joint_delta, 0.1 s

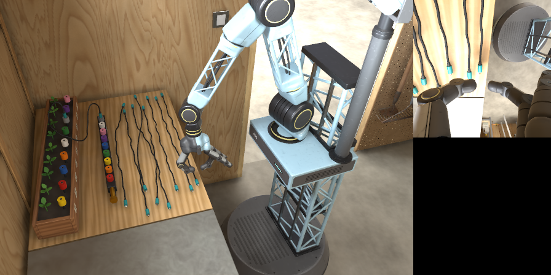R joints -13 15 -20 140 27 32 153, 457 4 957, -3 16 -99, -100 6 4, 21, tips 0 -23 158, 30 123 159, 0 21 160, -30 125 157. Torso joints 513. Base. Camera 823 1014 2073, -28 -70 -66, -93 36 2

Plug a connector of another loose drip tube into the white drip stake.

R532529532501525473468499t500500500i500502498m500500500r500500499 B500500500
